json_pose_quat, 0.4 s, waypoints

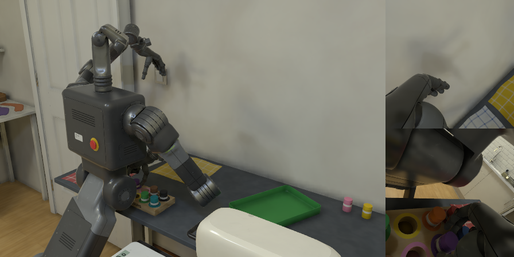R 140 31 52, -12 12 -98, -74 65 17, 38, tips 15 20 124, 24 73 125, 6 73 125, -10 40 65, -22 40 58. L 419 203 444, 0 0 -100, -99 10 0, 96, tips 15 12 123, 21 -106 124, 4 -106 125, -13 -107 122, -28 -104 102. Base. Camera -760 -1121 831, 69 63 -35, 67 -74 0
{"right": {"position": [0.140, 0.031, 0.052], "rotation": [0.032, 0.409, -0.908, -0.081], "gripper": 0.038, "thumb": [0.015, 0.020, 0.124], "index": [0.024, 0.073, 0.125], "middle": [0.006, 0.073, 0.125], "ring": [-0.010, 0.040, 0.065], "little": [-0.022, 0.040, 0.058]}, "left": {"position": [0.419, 0.203, 0.444], "rotation": [0.001, 0.670, -0.742, 0.001], "gripper": 0.096, "thumb": [0.015, 0.012, 0.123], "index": [0.021, -0.106, 0.124], "middle": [0.004, -0.106, 0.125], "ring": [-0.013, -0.107, 0.122], "little": [-0.028, -0.104, 0.102]}, "base": [0.000, 0.000, 0.000]}

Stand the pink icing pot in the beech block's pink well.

{"right": {"position": [0.143, 0.031, 0.078], "gripper": 0.039, "index": [0.024, 0.074, 0.125], "middle": [0.006, 0.074, 0.125], "ring": [-0.010, 0.040, 0.066], "little": [-0.021, 0.039, 0.060]}, "left": {"rotation": [0.000, 0.675, -0.738, 0.001]}}
